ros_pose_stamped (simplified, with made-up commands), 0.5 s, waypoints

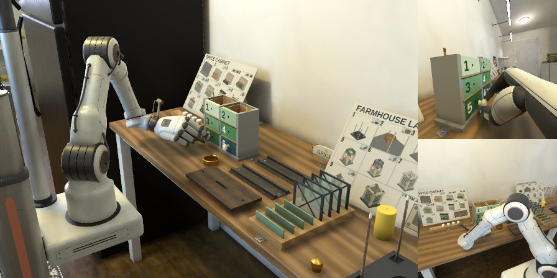R 577 165 42, 74 -33 -59, 0 -87 49, 6, tips 21 48 176, 22 85 177, 10 64 89, -14 61 80, -31 59 72. Base. Camera -218 -1162 694, 48 78 -39, 85 -53 -2
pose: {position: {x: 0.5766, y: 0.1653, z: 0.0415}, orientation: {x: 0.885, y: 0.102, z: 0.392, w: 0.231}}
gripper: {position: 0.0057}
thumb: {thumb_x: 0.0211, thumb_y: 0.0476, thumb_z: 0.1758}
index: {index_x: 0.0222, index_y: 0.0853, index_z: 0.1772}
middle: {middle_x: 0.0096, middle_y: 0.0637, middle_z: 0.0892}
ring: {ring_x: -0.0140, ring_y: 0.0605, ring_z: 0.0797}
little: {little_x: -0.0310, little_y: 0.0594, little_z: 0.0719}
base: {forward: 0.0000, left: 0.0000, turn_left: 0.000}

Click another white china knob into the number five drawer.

pose: {position: {x: 0.5863, y: 0.1648, z: 0.0410}, orientation: {x: 0.885, y: 0.102, z: 0.392, w: 0.231}}
gripper: {position: 0.0000}
thumb: {thumb_x: 0.0222, thumb_y: 0.0626, thumb_z: 0.1711}
index: {index_x: 0.0243, index_y: 0.0710, index_z: 0.1727}
middle: {middle_x: 0.0095, middle_y: 0.0639, middle_z: 0.0893}
ring: {ring_x: -0.0147, ring_y: 0.0602, ring_z: 0.0803}
little: {little_x: -0.0303, little_y: 0.0594, little_z: 0.0718}
base: {forward: -0.0001, left: 0.0002, turn_left: 0.000}
